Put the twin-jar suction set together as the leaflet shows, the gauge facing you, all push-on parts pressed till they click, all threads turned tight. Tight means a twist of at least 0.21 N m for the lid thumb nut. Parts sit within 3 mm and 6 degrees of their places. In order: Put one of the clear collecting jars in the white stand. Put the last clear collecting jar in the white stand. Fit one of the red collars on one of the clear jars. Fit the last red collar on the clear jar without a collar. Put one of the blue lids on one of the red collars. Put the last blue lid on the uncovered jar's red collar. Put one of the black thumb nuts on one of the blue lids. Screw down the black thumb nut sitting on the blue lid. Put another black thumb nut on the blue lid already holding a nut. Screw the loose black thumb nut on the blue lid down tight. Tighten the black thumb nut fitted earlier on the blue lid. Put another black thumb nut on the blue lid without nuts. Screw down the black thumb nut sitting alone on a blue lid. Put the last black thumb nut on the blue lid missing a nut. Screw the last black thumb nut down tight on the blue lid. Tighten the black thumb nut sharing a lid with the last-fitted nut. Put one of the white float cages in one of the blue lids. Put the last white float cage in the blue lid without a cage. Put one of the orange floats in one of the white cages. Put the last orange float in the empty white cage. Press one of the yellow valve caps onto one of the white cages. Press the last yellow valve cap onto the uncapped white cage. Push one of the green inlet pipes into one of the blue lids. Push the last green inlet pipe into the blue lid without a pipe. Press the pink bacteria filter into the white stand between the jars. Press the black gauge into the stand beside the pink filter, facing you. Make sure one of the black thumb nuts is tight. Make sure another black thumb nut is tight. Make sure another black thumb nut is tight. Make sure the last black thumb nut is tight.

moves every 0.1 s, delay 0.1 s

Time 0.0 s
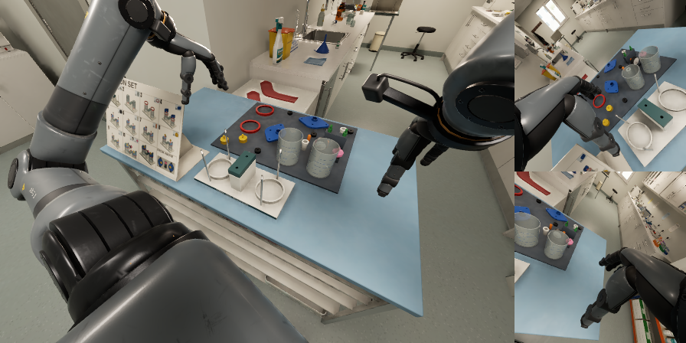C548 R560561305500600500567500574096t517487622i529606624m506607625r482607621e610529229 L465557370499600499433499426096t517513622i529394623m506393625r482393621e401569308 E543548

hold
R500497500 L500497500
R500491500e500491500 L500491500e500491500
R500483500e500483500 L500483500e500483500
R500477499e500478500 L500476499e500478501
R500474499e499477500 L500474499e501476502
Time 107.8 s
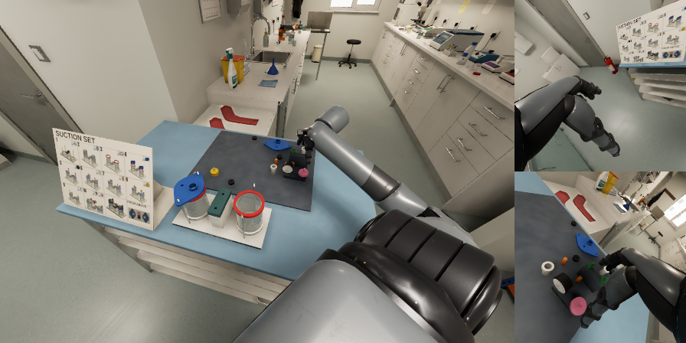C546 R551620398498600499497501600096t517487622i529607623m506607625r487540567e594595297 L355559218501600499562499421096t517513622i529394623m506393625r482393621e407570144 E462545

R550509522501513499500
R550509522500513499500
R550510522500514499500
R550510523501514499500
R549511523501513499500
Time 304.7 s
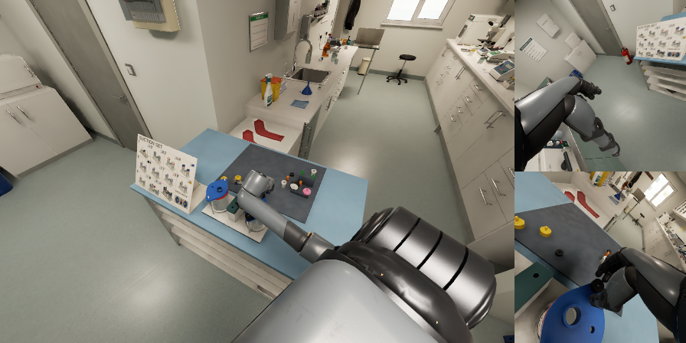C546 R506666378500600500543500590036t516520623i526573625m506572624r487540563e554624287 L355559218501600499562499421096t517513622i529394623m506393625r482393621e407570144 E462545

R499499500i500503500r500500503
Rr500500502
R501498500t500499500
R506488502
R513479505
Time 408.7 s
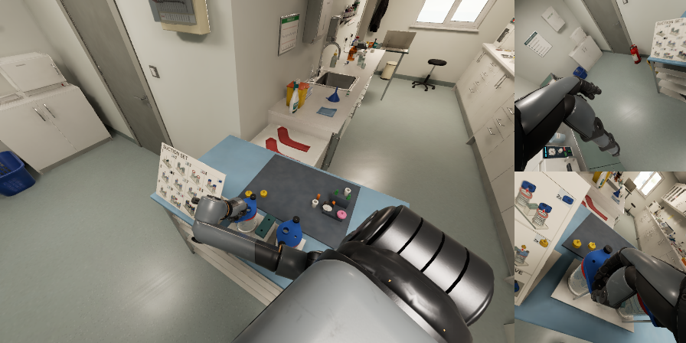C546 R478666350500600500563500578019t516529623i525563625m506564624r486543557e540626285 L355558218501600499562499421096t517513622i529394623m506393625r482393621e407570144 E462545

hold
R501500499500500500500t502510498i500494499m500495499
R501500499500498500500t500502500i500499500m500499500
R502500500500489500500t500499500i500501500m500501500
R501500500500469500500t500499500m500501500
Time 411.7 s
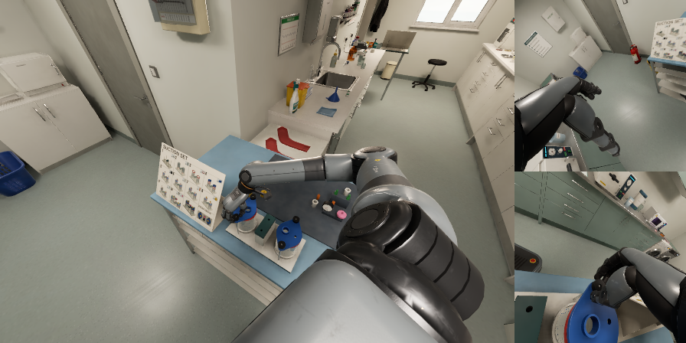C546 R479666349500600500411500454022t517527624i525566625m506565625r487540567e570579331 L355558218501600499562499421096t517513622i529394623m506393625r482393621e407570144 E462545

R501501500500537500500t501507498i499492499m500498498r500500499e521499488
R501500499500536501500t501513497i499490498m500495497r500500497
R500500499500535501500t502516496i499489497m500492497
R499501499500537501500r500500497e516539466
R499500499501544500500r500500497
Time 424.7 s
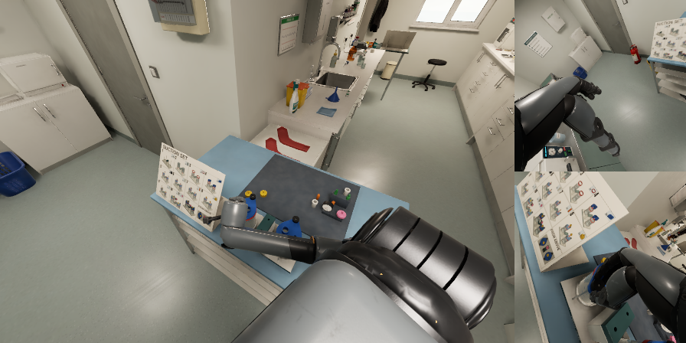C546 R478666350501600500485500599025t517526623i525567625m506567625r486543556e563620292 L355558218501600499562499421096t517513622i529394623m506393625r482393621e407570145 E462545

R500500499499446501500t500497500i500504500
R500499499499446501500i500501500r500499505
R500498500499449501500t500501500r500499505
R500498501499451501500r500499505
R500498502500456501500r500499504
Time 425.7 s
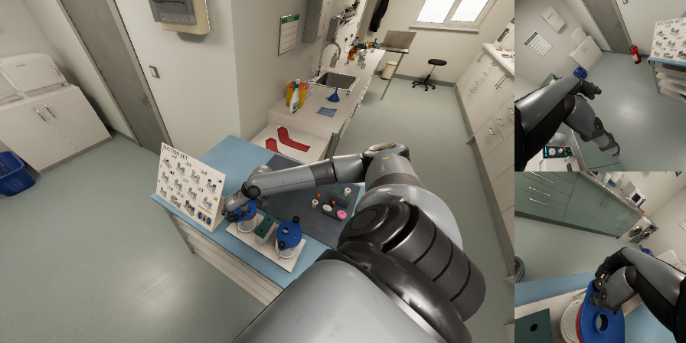C546 R479667350500600501404501472032t517523623i526572625m506571625r487540566e575576329 L355558218501600499562499421096t517513622i529394623m506393625r482393621e407570145 E462545

R498498499499477500500
R499499499499492500500
hold
R500499500
hold
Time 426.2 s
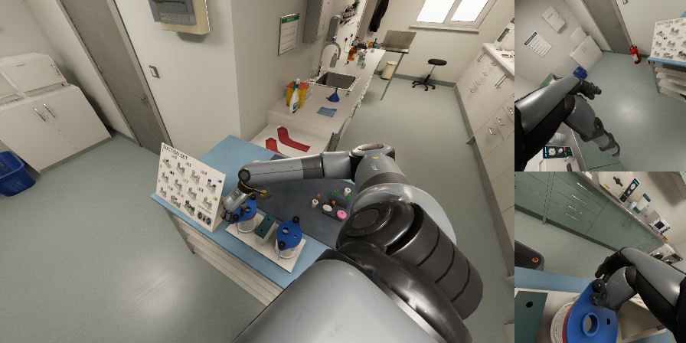C546 R479666349500600500416500447032t517523623i526572625m506571625r487540566e569578332 L355558218501600499562499421096t517513622i529394623m506393625r482393621e407570144 E462545

hold
Rt500505500i499493500m500495500
hold
Ri499493500m500494500
R500499500500501500500t500504500i500495499m500494499
Rt500499500i500497499m500499499
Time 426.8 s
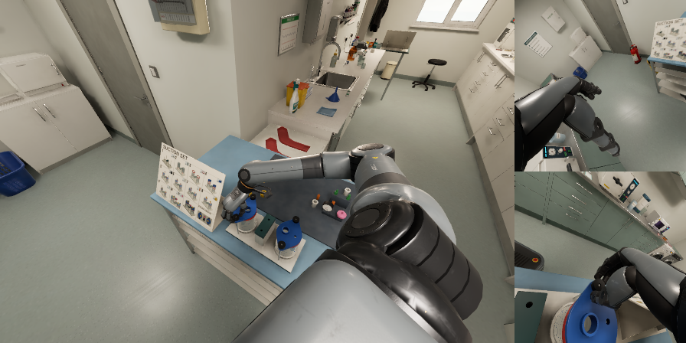C546 R479666349500600500415500447023t517527623i525566625m506566625r487540566e569578332 L355558218501600499562499421096t517513622i529394623m506393625r482393621e407570144 E462545

R501500500500501500500t501511497i499492498m500495498r500500499
R501500500500502500500t502523492i499487496m500489495r500500497
R501499500500504500500t504531488i499483494m500485494
R500499501500515500500r500500497
R500500501500527500500i499483494m500484493r500500497
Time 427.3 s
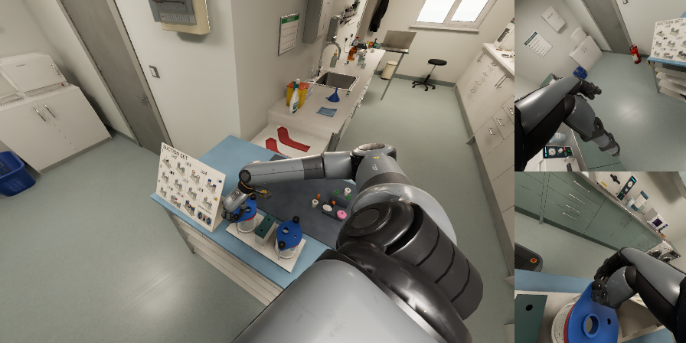C546 R479666349500600500413500450018t516529623i525564625m506565624r487541564e570577331 L355558218501600499562499421096t517513622i529394623m506393625r482393621e407570144 E462545

R501500501501533500500t504529488
R501500501501533500500r500500497
R500500500500533501500r500500497
R499500500500533501500
R499500500500534501500r500501498
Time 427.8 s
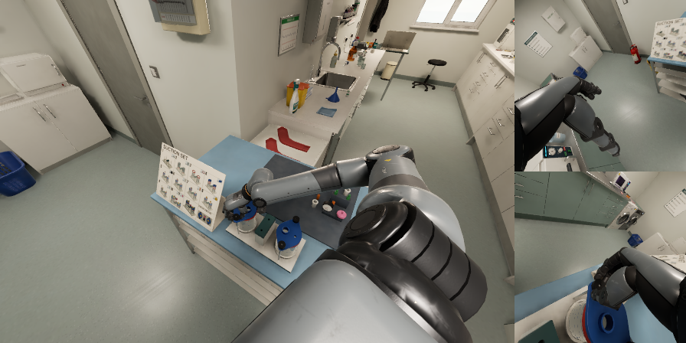C546 R479666349501600500400501505018t517530623i525563625m506564624r487541560e578577327 L355558218501600499562499421096t517513622i529394623m506393625r482393621e407570145 E462545

R500500500500534500500
R500500500501534500500
R500500500501534500500r500501499
R500500500500534500500
R500500501500534500500
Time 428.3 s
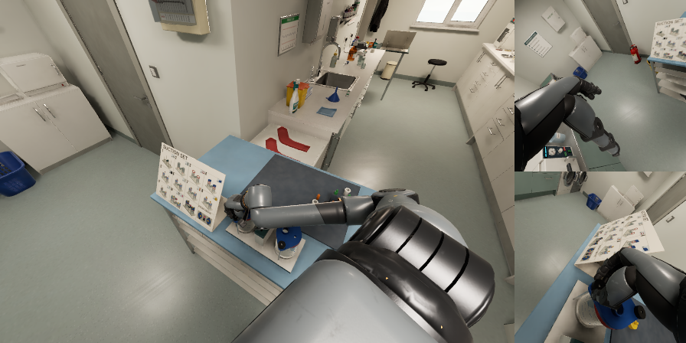C546 R478666349500600500422500563018t516530623i525563625m506564624r487542558e582597310 L355558218501600499562499421096t517513622i529394623m506393625r482393621e407570145 E462545

R500500501501534500500
R500500500501534499500
R500500500500534499500
R500500501500533500500e470522487
R500500501500533500500
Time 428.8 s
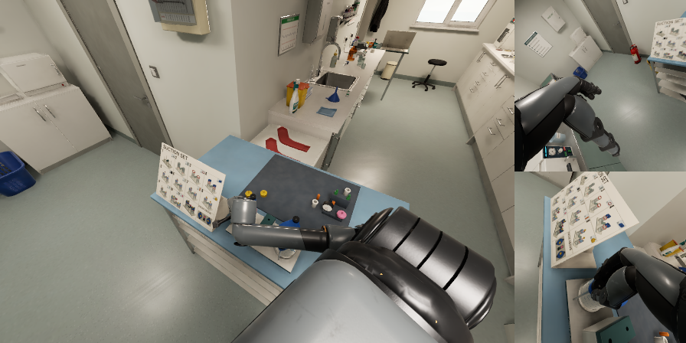C546 R478666350500600500476500597018t516530623i525563625m506564624r487542557e571614297 L355558218501600499562499421096t517513622i529394623m506393625r482393621e407570145 E462545

R500499500500533499500
R501499500500533499500
R501499500500532500500e466510493
R501499500500524500500
R501499500500515499500
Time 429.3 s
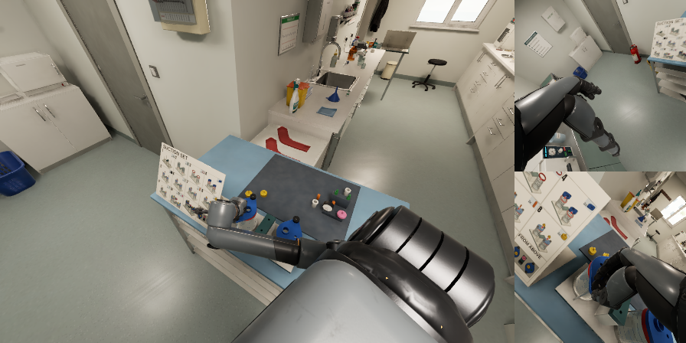C546 R478666350499600500537500593018t516529623i525563625m506564624r487542557e553623291 L355558218501600499562499421096t517513622i529394623m506393625r482393621e407570144 E462545

R501499499500512500500
R501499499500511500500
R501499500500511500500
R501499499500510500500t507530488r500501499
R501499499500506500500
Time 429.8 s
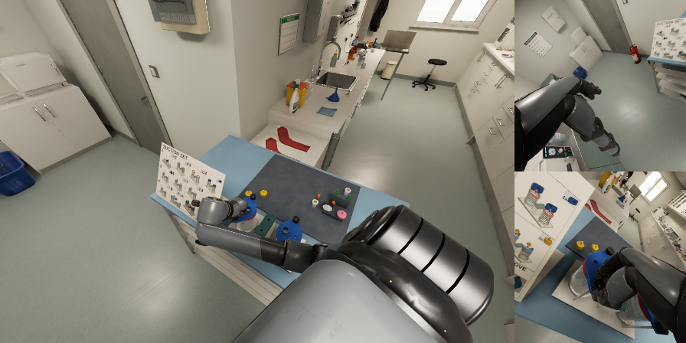C546 R478666350500600500559500581017t515529623i525562625m506564624r487542557e544624290 L355558218501600499562499421096t517513622i529394623m506393625r482393621e407570144 E462545

hold
hold
Rt503516495i499492497m500492497
Rt499500500i500499500m500500501
R501499499500498500500t500499500i500501500m500501500
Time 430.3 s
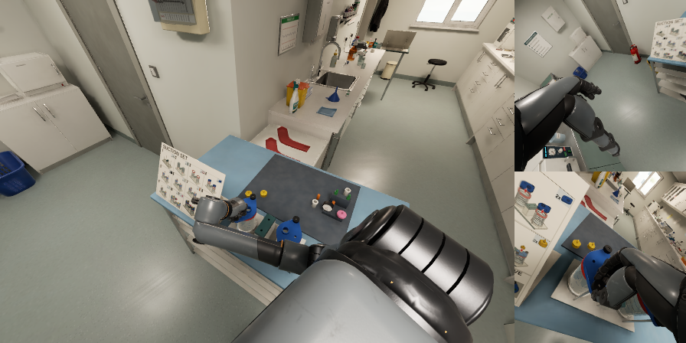C546 R478666350500600500563500577018t516529623i525563625m506564624r486543556e542624289 L355558218501600499562499421096t517513622i529394623m506393625r482393621e407570144 E462545

R501499499500493500500t500499500i500501500m500501500
R501500499500476500500t500499499i500502499m500502499
R501500500500458500500t500498500i500502500m500503500e548489512
R502500499500448500500t500495500i501507500m500506500r500498504
R502500499499447500500t501495500m500504500r500499505
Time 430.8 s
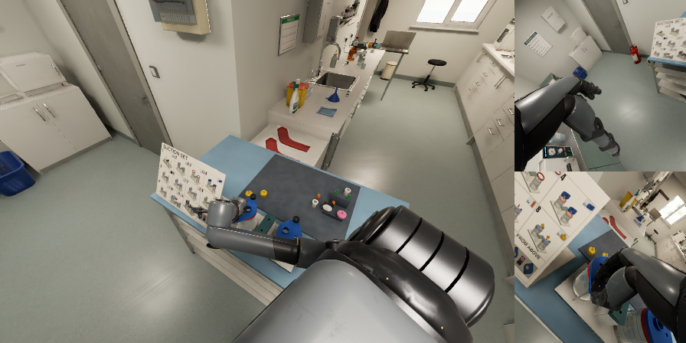C546 R478666350500600500524499597025t516525623i525566625m506568625r486543556e554622292 L355558218501600499562499421096t517513622i529394623m506393625r482393621e407570145 E462545

R500500499499447500500t501497501i500504500r500499505e551468521
R499500499499446500500r500499506
R500500499499446501500
R500499499499447501500t500501500r500499504e528450537
R500498499499449501500
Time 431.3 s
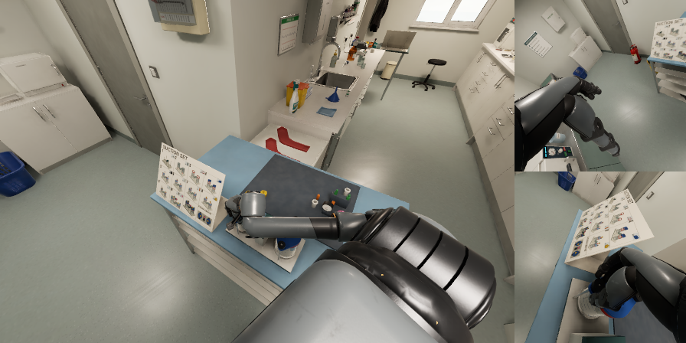C546 R478667349501600500431501572033t517521624i526571625m506571625r487541565e578605305 L355559218501600499562499421096t517513622i529394623m506393625r482393621e407570144 E462545

R500498500499451501500
R501499502499457501500r500500501
R501498503499464501500
R501498503499467501500
R501498502500467500500
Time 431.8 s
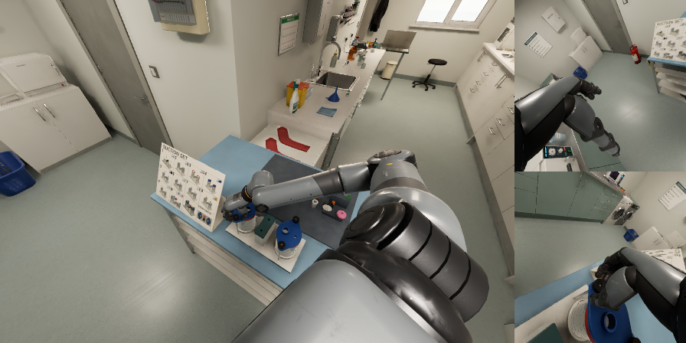C546 R478666349501600500400501500033t517522624i526571625m506571625r487540567e578578326 L355558218500600499562499421096t517513622i529394623m506393625r482393621e407570144 E462545

R500499501500466500500
R500499500499465500500
R499498499498473500500
R499498499499487500500
R499499500
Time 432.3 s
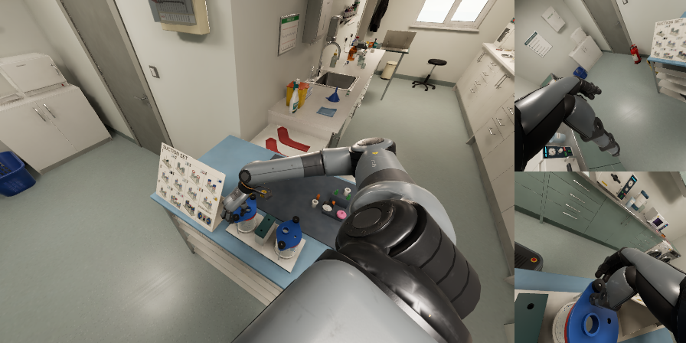C546 R479666349500600500415500448033t517522624i526571625m506571625r487541567e568575333 L355558218501600499562499421096t517513622i529394623m506393625r482393621e407570144 E462545

hold
Rt500501500i500499500
Rt500505500i499495500m500495500
R500500500499500500500
Rt500505500i499495500m500495500
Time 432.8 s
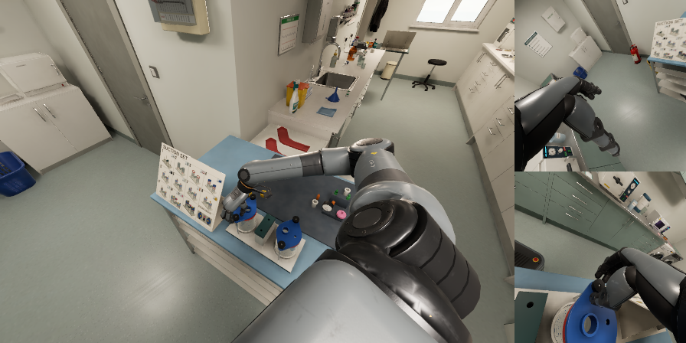C546 R479666349500600500415500447028t517525624i525569625m506569625r487541567e568575333 L355558218501600499562499421096t517513622i529394623m506393625r482393621e407570145 E462545

R500500500500501501500t500504500i499494500m500495500
R500500500t500504500i500499500m500495500
R500500500500501500500t500501500i500498500m500499500
Rt501513496i499493497m500495497r500500499
R500500500500502500500t503522492i499488496m500491495r500500497
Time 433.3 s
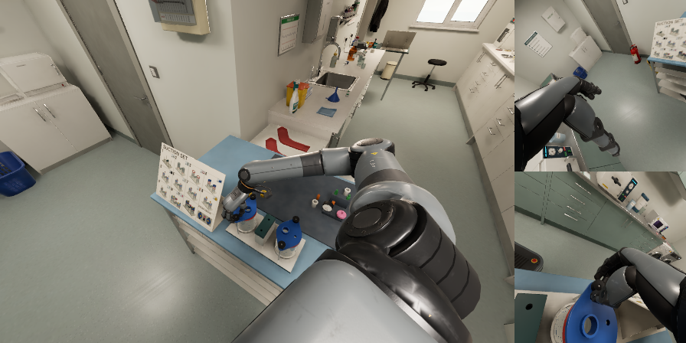C546 R478666349500600500415500448022t516527624i525566625m506565625r487541567e568575333 L355558218501600499562499421096t517513622i529394623m506393625r482393621e407570145 E462545

R500500500500511500500t503523492i499487496m500490495
R500500501500524500500m500490496r500500497
R500500501500531500500t504523492i499487496r500500497
R500500500500532500500t505526490i499485495m500488495r500500497e517498491
R500500500500532500500t506530488i499483494m500486494r500500497e520514483
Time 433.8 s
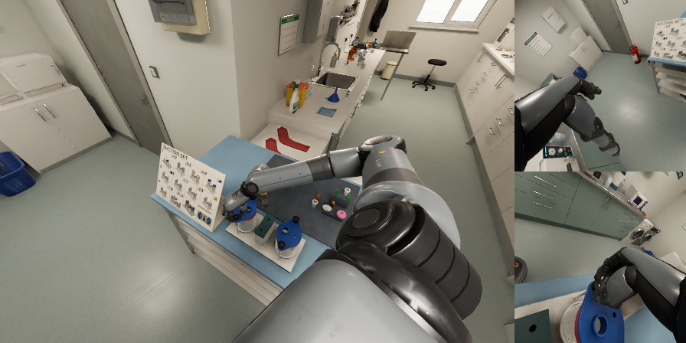C546 R478666350501600499402500481018t515529623i525565625m506564624r487541562e572572332 L355558218501600499562499421096t517513622i529394623m506393625r482393621e407570145 E462545

R499500500500533500500r500500497
R499500499500534501500
R500500500501534501500t508531488r500501497
R500500500501534500500
R500500500500535500500
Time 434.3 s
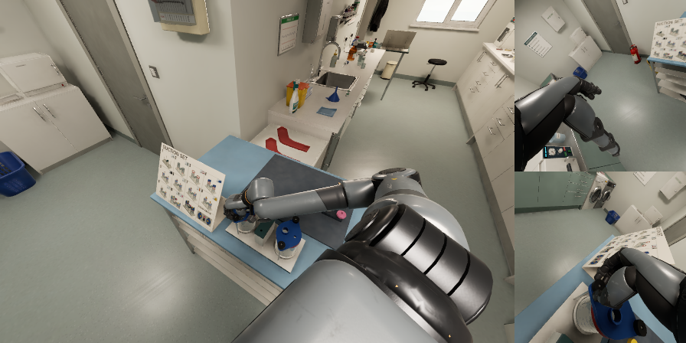C546 R478666349500600499409500541018t513529623i525564624m506564624r487541558e581586319 L355558218501600499562499421096t517513622i529394623m506393625r482393621e407570144 E462545

R500500501500535500500t510531488m500485494r500501499
R500500502501535499500
R502500503501535499500i499487496m500483493
R502500502500534499500
R502500502500534499500e476526484
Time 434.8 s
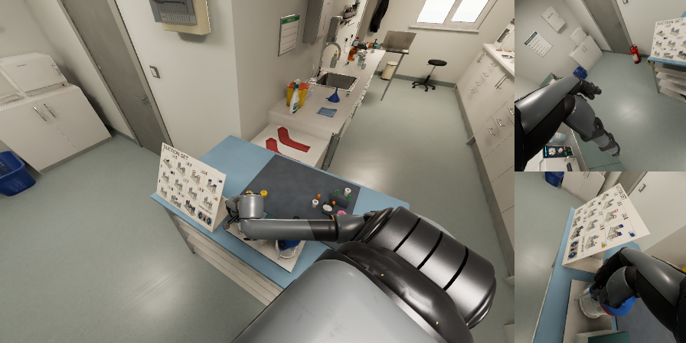C546 R478666349499600499452500588017t515530623i525561624m506565625r486542557e578606304 L355559218501600499562499421096t517513622i529394623m506393625r482393621e407570145 E462545

R503500502500534499500
R504500501500534499500 L502499501
R504501501500535499500
R504500501500535499500e465516490
R505500500500534499500e465512492
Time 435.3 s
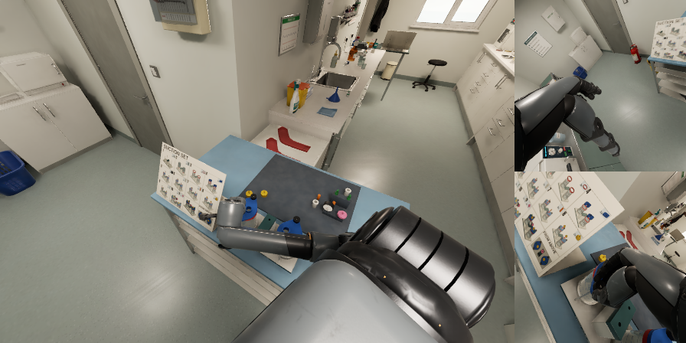C546 R478666350499600499513501599016t514530623i525560624m506566625r486542557e563619295 L356559218501600499562499421096t517513622i529394623m506393625r482393621e408570144 E462545

R505500500500535499500e464511492
R505500499500535499500t511531487i499490496m500481491e462509492
R505500499499527499500e471505494
R505500498499514499500
R505500497t515531487
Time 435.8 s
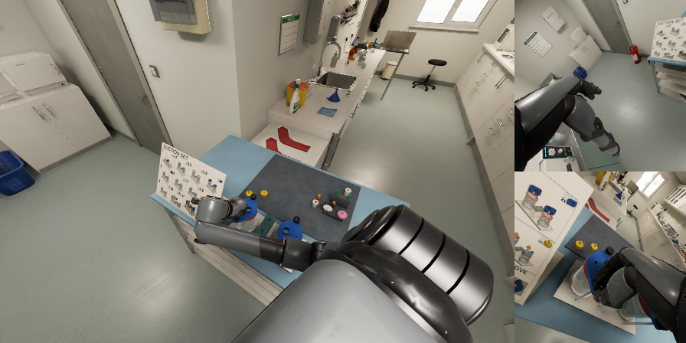C546 R478666350499600500562501578017t511530623i525559624m506567625r486542557e545624291 L356559218501600499562499421096t517513622i529394623m506393625r482393621e408570144 E462545

hold
hold
Rt504531487i499487495m500481492
Rt496527488m500481492
R502499498500500500500
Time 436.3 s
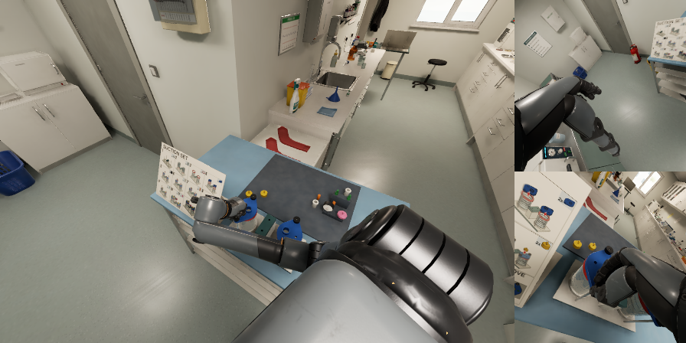C546 R478666350499600500564500577011t521534622i524557623m506566625r486542557e544624291 L356559218501600499562499421096t517513622i529394623m506393625r482393621e408570144 E462545

hold
hold
hold
R505499496499499500500t498522492i499491497m500483494 L502499498
R507500496499498499500t499509497i500497499m500493498
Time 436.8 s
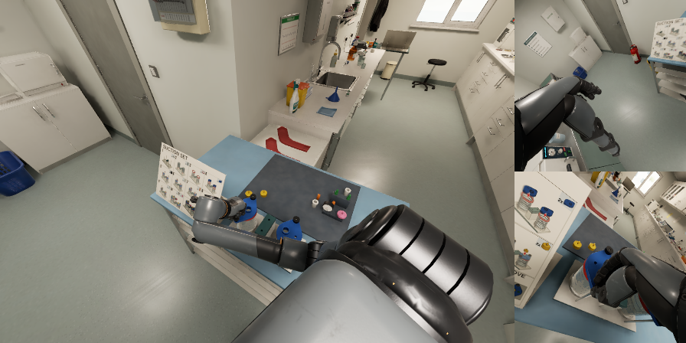C546 R477666350499600501564500577012t520534622i524557623m506567625r486542557e543624291 L355559218501600499562499421096t517513622i529394623m506393625r482393621e408570144 E462545

R507500496499497499500t500499500i500501500m500501500
hold
Rt499499500i500501500m500502500
Rt499498500i500502500m500502500
R505501496499499499500t498495500i501506500m500505500r500500501
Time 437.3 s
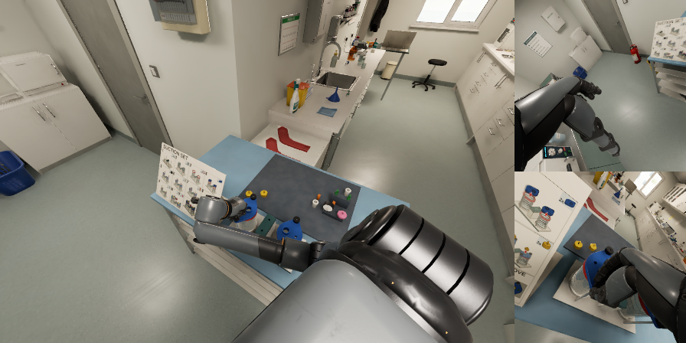C546 R478666350499600500562500578017t521531623i525559624m506569625r486542557e544624291 L356559218501600499562499421096t517513622i529394623m506393625r482393621e408570144 E462545

Rt497490500i501513500m500507499r500499505
Rt496490500i501515500m500504499
Ri501511500m500500499r500499505
R500500500t498498500i500503500m500498500r500499505
R498500501t500499500m500500501r500499505
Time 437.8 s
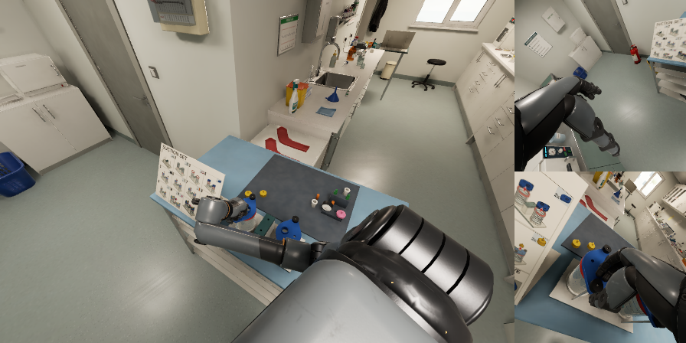C546 R478666350500600500562500579038t517520623i526575624m506574624r487541562e543624292 L355558218500600499562499421096t517513622i529394623m506393625r482393621e406570145 E462545

R496500501i500499501 L498501500
R496499501500500501500m500501500
R499491501500498501500t500500501 L501499499
R501481501500493500500
R503480504500484500500
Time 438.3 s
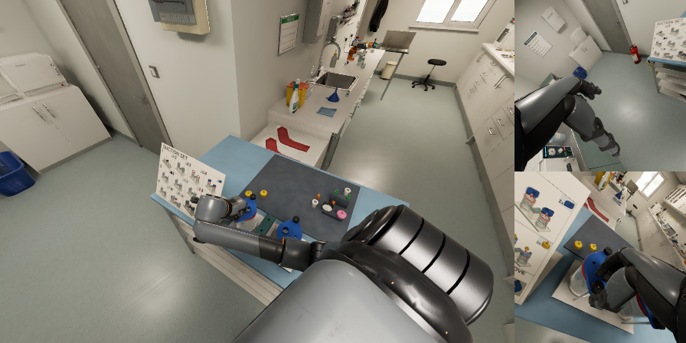C546 R478663350499600500560501580038t517520623i526574625m506574625r487540566e544624292 L355558218501600499562499422096t517513622i529394623m506393625r482393621e407570144 E462545

R506485507500476500500 L501500501
R508488510500473500500
R509490512500472500500e537486512
R510491513500471500500e538483513
R509492513500471501500e537482511
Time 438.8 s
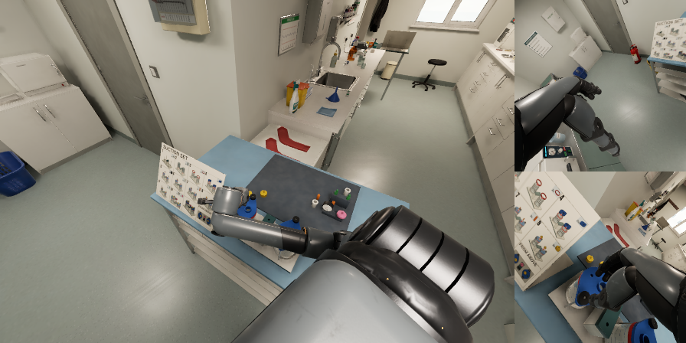C546 R481656355500600500517500598038t517520624i526574625m506574625r487540566e558620297 L355558218501600499562499421096t517513622i529394623m506393625r482393621e407570144 E462545

R509493513500472501500e535480510
R510494513500472500500
R510495514500471500500
R510496515499471501500
R511497516499472501500
